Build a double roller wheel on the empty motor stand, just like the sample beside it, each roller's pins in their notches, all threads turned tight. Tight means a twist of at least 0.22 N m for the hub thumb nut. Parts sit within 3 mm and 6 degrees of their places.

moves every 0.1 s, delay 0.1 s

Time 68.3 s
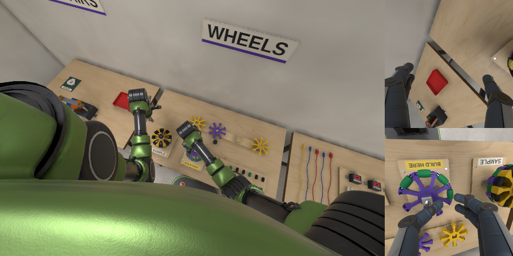C566 R497720317475597508409474533021t500481646i512518647m488518647e544651248 L433703372492583556512556418126t500575645i512426647m488426647e448653270

R562486473501498502500
R564497472500498498500
R564508473498498493500
R562517474497498489500
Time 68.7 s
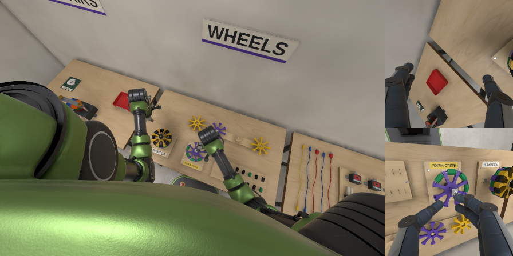C566 R517713308469595510410467530021t500481646i512518647m488518647e556653230 L433703373492583556512556418126t500575645i512426647m488426647e448653271

R559526475495498484500
R555533476494498480500
R552539477494498477500
R550543478494498477500
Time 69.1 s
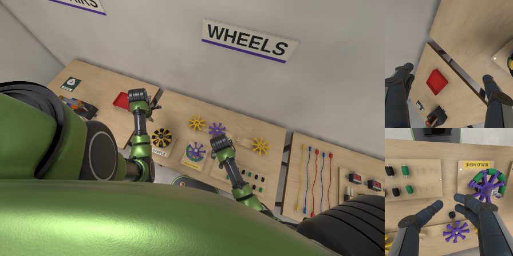C566 R539721300484599504406484529021t500481646i512518647m488518647e559653222 L433703373492583556512556418126t500575645i512426647m488426647e448653271

R548543479496498483500
R545541480498498490500
R533536484
R520530489
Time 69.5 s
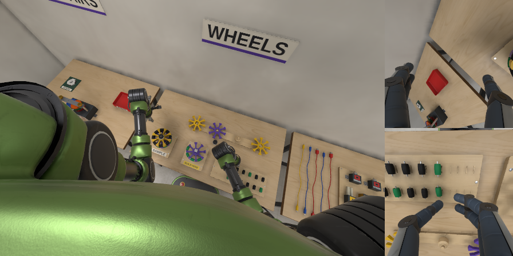C566 R557736292505600498404506527021t500481646i512518647m488518647e559652220 L433703373492583555512556418126t500575645i512426647m488426647e448653271

R509519495
R503509498500500500500
hold
hold
